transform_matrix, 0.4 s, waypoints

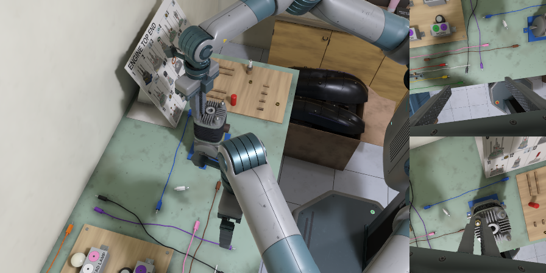R 687 58 1042, 0 0 -100, -42 -91 0, 12. L 505 376 1101, 0 0 -100, 1 -100 0, 128. Base. Camera 466 737 1924, 16 -55 -82, -96 -29 0
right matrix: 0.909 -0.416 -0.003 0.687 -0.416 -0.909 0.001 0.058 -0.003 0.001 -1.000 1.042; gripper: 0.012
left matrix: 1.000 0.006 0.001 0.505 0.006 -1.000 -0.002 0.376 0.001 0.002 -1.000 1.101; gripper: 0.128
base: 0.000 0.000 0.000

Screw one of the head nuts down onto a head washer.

right matrix: 0.010 -1.000 0.003 0.688 -1.000 -0.010 -0.003 0.058 0.003 -0.003 -1.000 1.043; gripper: 0.000
left matrix: 1.000 0.006 0.001 0.505 0.006 -1.000 -0.002 0.376 0.001 0.002 -1.000 1.100
